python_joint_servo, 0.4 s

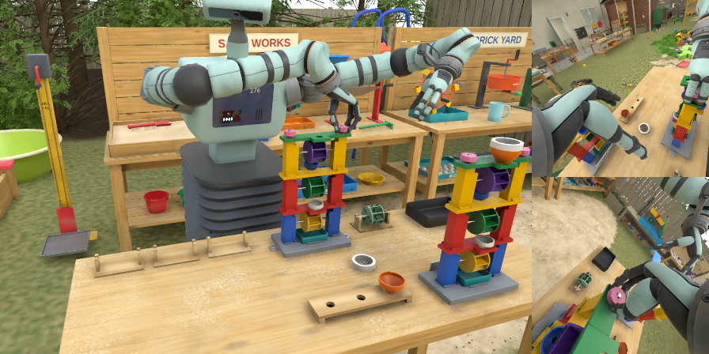R joints 108 22 -63 94 111 -75 36, 385 182 328, 0 -1 -100, 13 99 -1, 17, tips 3 24 103, 22 52 105, 4 55 105. L joints 68 98 -42 93 163 -85 16, 475 333 381, -27 -42 -87, -84 54 0, 81, tips 13 10 103, 18 -89 104, 3 -90 105. Torso joints 199. Base. Camera 1275 -373 594, -87 34 -37, 36 93 1
right.servo_j([1.878, 0.375, -1.108, 1.635, 1.932, -1.317, 0.631])
right.gripper.move(0.017)
right.move_thumb(0.003, 0.024, 0.103)
right.move_index(0.022, 0.052, 0.105)
right.move_middle(0.004, 0.055, 0.105)
left.servo_j([1.186, 1.703, -0.739, 1.615, 2.836, -1.486, 0.287])
left.gripper.move(0.081)
left.move_thumb(0.013, 0.010, 0.103)
left.move_index(0.018, -0.089, 0.104)
left.move_middle(0.003, -0.090, 0.105)
torso.move(0.199)
base.move(0.000, 0.000, 0.000)

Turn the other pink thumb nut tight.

right.servo_j([2.075, 0.403, -1.288, 1.747, 1.737, -1.345, 1.402])
right.gripper.move(0.002)
right.move_thumb(0.021, 0.060, 0.083)
right.move_index(0.017, 0.031, 0.094)
right.move_middle(0.004, 0.041, 0.098)
left.servo_j([1.191, 1.698, -0.740, 1.613, 2.831, -1.488, 0.293])
